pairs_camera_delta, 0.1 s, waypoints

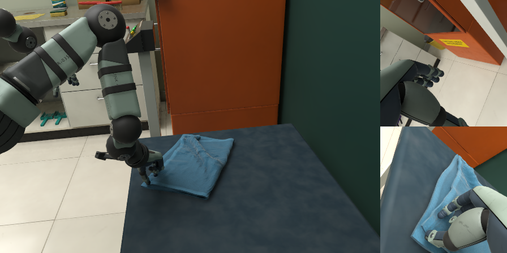R -111 145 932, 9 85 51, 47 -49 73, 13, tips 12 22 105, 12 58 105, 6 36 63, -9 34 56. L -389 -120 1023, 7 88 47, -32 47 -82, 81, tips 13 10 103, 18 -89 104, 3 -89 105, -11 -90 102. Camera 581, -7 -88 -48

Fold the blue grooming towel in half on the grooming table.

R: position x=+2 y=+1 z=+2 grip=-4 thumb thumb_x=+1 thumb_y=+5 thumb_z=-1 index index_x=+1 index_y=-4 index_z=-1 middle middle_x=+0 middle_y=+0 middle_z=+0 ring ring_x=+0 ring_y=-1 ring_z=+0 | L: position x=+0 y=+0 z=+0 rotation rx=+0.0 ry=+0.0 rz=-0.1
